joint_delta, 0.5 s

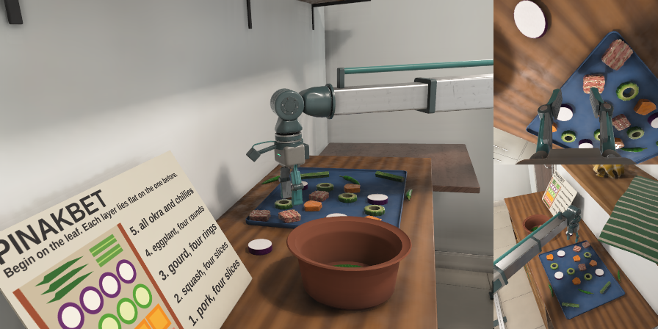R joints 54 92 211 211 0 -91 -13, 564 -717 83, 0 0 -100, -66 -76 0, 49. Torso joints 657. Base. Camera 1488 -303 447, -84 -48 -26, -48 87 -8

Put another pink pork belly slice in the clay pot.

R528488500500499511479500 B500500500
